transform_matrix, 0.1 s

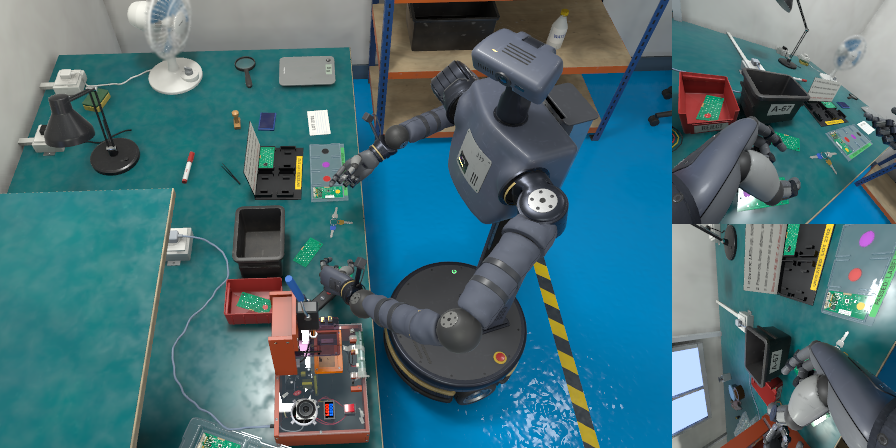R 398 -238 207, 81 59 5, 39 -48 -78, 29, tips 15 16 124, 15 77 125, 6 43 74, -10 40 66, -21 39 59. L 467 -20 122, -46 -72 -52, -86 50 7, 26, tips 15 -18 124, 15 -75 125, 7 -43 74, -10 -40 66, -22 -39 59. Base. Camera 760 838 1542, -19 -56 -81, -95 32 0
right matrix: 0.436 0.394 0.809 0.398 -0.653 -0.480 0.586 -0.238 0.619 -0.784 0.048 0.207; gripper: 0.029; thumb: 0.015 0.016 0.124; index: 0.015 0.077 0.125; middle: 0.006 0.043 0.074; ring: -0.010 0.040 0.066; little: -0.021 0.039 0.059
left matrix: -0.208 -0.864 -0.458 0.467 -0.485 0.498 -0.719 -0.020 0.849 0.072 -0.523 0.122; gripper: 0.026; thumb: 0.015 -0.018 0.124; index: 0.015 -0.075 0.125; middle: 0.007 -0.043 0.074; ring: -0.010 -0.040 0.066; little: -0.022 -0.039 0.059
base: 0.000 0.000 0.000

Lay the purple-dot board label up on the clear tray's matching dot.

right matrix: 0.436 0.394 0.809 0.398 -0.653 -0.480 0.586 -0.238 0.620 -0.783 0.048 0.207; index: 0.014 0.077 0.125
left matrix: -0.327 -0.839 -0.434 0.469 -0.533 0.543 -0.649 -0.010 0.780 0.019 -0.625 0.108; index: 0.015 -0.076 0.125; little: -0.021 -0.040 0.059
